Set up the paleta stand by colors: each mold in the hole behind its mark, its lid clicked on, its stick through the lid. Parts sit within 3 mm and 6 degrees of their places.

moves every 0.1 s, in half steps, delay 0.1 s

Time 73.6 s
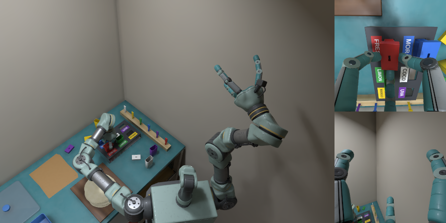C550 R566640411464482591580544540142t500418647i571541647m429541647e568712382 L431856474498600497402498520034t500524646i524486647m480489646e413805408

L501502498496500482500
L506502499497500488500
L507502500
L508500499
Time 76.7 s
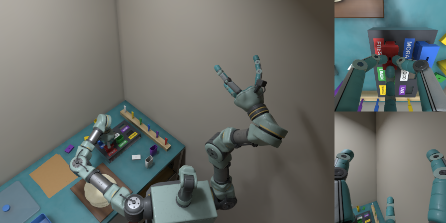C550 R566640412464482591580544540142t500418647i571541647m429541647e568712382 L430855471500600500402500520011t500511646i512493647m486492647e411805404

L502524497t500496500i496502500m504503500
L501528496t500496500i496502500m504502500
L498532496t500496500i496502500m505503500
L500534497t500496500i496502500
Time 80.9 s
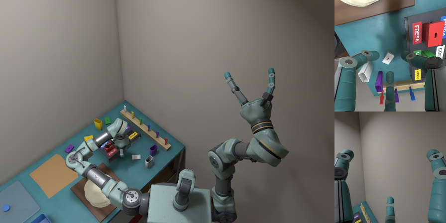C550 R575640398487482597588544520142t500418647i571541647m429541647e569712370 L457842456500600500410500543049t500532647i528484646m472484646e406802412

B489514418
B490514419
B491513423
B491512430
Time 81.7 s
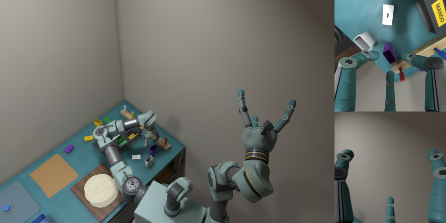C550 R581640371528482594588544482142t500418647i571541647m429541647e565712347 L498842472500600500435500576049t500532647i528484646m472484646e435802454

B498502486
hold
hold
hold
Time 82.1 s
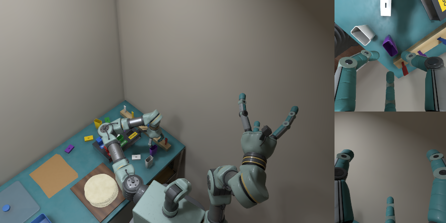C550 R582640369532482593587544479142t500418647i571541647m429541647e564712346 L502842473500600500438500579049t500532647i528484646m472484646e437802456

hold
hold
hold
hold
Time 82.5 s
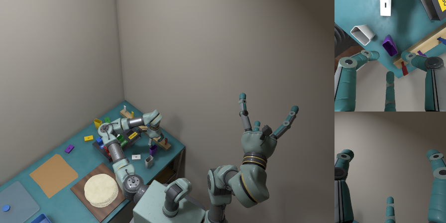C550 R582640369532482593587544479142t500418647i571541647m429541647e564712346 L502842473500600500438500579049t500532647i528484646m472484646e437802456

hold
L498498493500506500500
L495502491500514500500
L491512488500524500500
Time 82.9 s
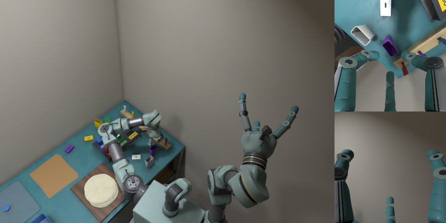C550 R582640369532482593587544479142t500418647i571541647m429541647e564712346 L502842472500600500440500580049t500532647i528484646m472484646e436802456

L493522490500532500500
L496534492502542501500
L498542493502548501500
L501542496502548501500
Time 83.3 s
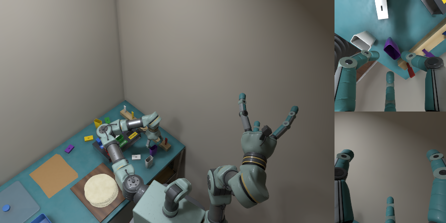C550 R582640369532482593587544479142t500418647i571541647m429541647e564712346 L501847471500600500457500590049t500532647i528484646m472484646e435803455

L501538496500542500500
L501528496500534500500
L500518497500524500500
L500510497
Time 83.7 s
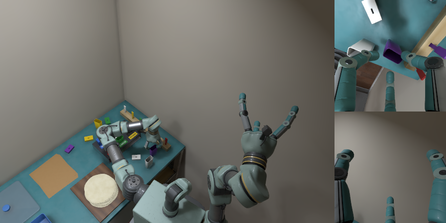C550 R582640369532482593587544479142t500418647i571541647m429541647e564712346 L501853471500600500477500597049t500532647i528484646m472484646e434805454

L500504497500506500500
hold
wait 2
L501508496
L502520497
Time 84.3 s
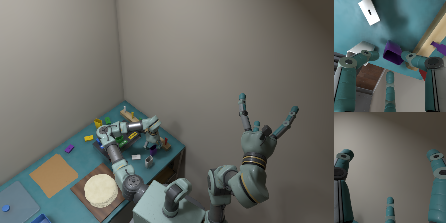C550 R582640369532482593587544479142t500418647i571541647m429541647e564712346 L501854471500600500479500598049t500532647i528484646m472484646e434805454

L502534497
L502542497
L502544497
L502540497t500496500i497502500m503502500
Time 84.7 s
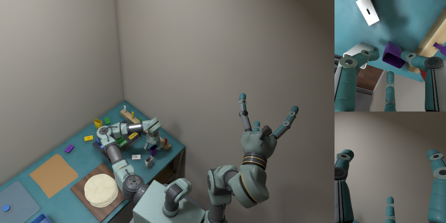C550 R582640369532482593587544479142t500418647i571541647m429541647e564712346 L501859471500600500479500598049t500532647i528484646m472484646e434808454

L501530498t500495500i496502500m504502500
L500518497t500495500i496502500m504502500
L500508497t500495500i496502500m504502500
Lt500495500i496502500m504502500
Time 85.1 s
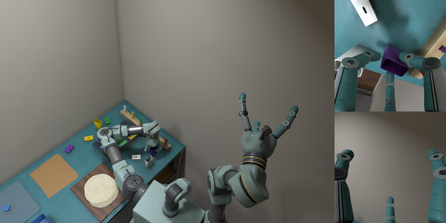C550 R582640369532482593587544479142t500418647i571541647m429541647e564712346 L501864471500600500479500598041t500528647i525485646m475485646e434810454

Lt500495500i496502500m504502500
Lt500495500i496502500m504502500
Lt500495500i496502500m504503500
Lt500501500i496503500m499500500
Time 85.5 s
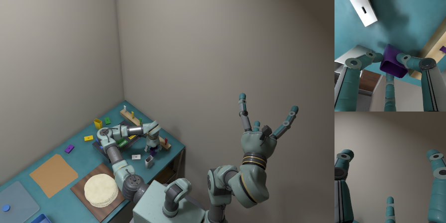C550 R582640369532482593587544479142t500418647i571541647m429541647e564712346 L501865471500600500479500598031t500522647i520488647m479487647e433810453

Lt500497498i497502498m504503498
Lt500491496i492505496m510506495
L501490498t500489496i492505496m512507495
L501478498
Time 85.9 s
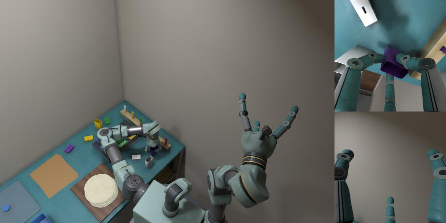C550 R582640369532482593587544479142t500418647i571541647m429541647e564712346 L501865471500600500479500598028t500521646i518489646m480487646e433810453

L498460499t500492497
L493440502500498503500m510508496
L482424514501498506500i492504496
L465416529503496510500
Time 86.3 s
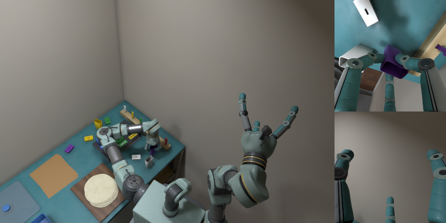C550 R582640369532482593587544479142t500418647i571541647m429541647e564712346 L500857472499600500479500598027t500520646i518489646m480487646e434807454

L446418547504496511500
L427428562505494514500m510509495
L414442573503494515500
L405458581505494516500
